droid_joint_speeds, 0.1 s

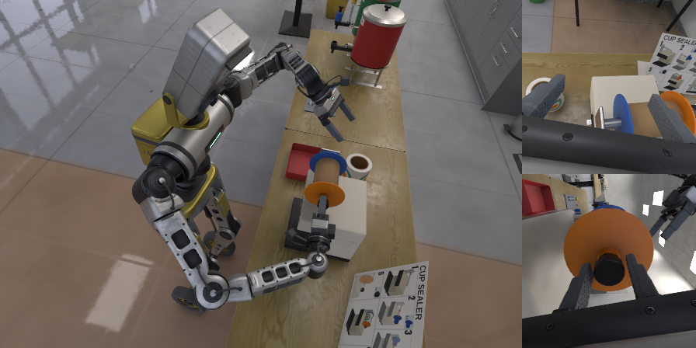R joints 55 30 -64 77 -30 58 169, 474 21 320, -14 99 0, -18 -3 98, 44. L joints 99 72 -74 130 -111 75 53, 464 248 460, 76 -10 -64, -13 -99 0, 110. Torso joints 463. Base. Camera 449 -582 1134, -19 61 -77, 93 36 5

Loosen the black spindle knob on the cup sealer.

[-0.01, 0.00, 0.01, -0.01, 0.01, 0.00, 0.02, 0.60, 0.00, 0.01, 0.00, 0.00, 0.00, -0.01, 0.00, 0.00, 0.001, 0.000, 0.000, 0.00]
